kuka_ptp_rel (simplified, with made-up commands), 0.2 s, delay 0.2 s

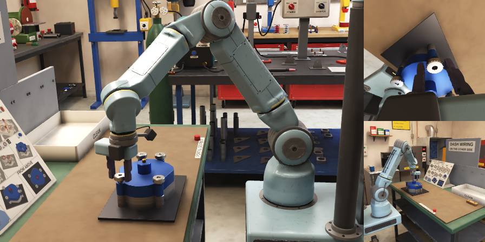R joints -4 28 33 104 -36 62 -40, 484 231 105, 1 0 -100, 94 -35 1, 37. Torso joints 468. Base. Camera 203 1221 563, 13 -95 -30, -99 -13 -3

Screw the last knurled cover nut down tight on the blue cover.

PTP_REL {A1 4.87, A2 1.64, A3 5.99, A4 0.36, A5 -4.21, A6 1.16, A7 -20.36}
